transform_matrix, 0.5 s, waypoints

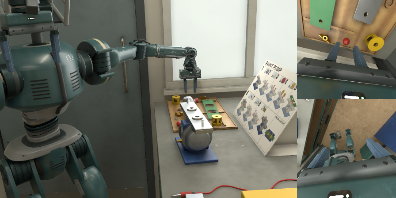R 319 -148 426, 0 0 -100, 0 -100 0, 110. L 63 801 69, 0 0 -100, -65 -76 0, 39. Base. Camera 1057 -465 558, -69 65 -31, 70 71 -6
right matrix: 1.000 0.000 -0.001 0.319 0.000 -1.000 0.002 -0.148 -0.001 -0.002 -1.000 0.426; gripper: 0.110
left matrix: 0.760 -0.650 0.002 0.063 -0.650 -0.760 -0.002 0.801 0.003 0.000 -1.000 0.069; gripper: 0.039
base: 0.000 0.000 0.000

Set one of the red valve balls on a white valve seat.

right matrix: 1.000 0.000 -0.001 0.320 0.000 -1.000 0.001 -0.148 -0.001 -0.001 -1.000 0.425
left matrix: 0.760 -0.650 0.002 0.065 -0.650 -0.760 -0.001 0.802 0.002 0.000 -1.000 0.027
